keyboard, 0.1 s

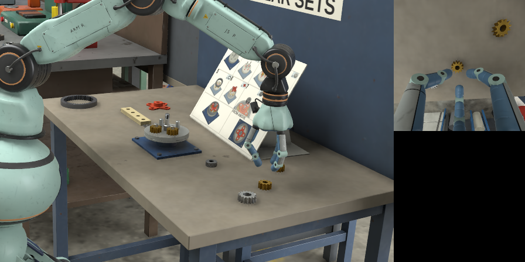R 204 551 1439, 0 100 0, 100 0 -9, 33, tips 0 -25 146, 21 12 146, -21 12 146. Base. Camera 619, 2 32 95, 100 -5 0

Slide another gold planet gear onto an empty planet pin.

> x1
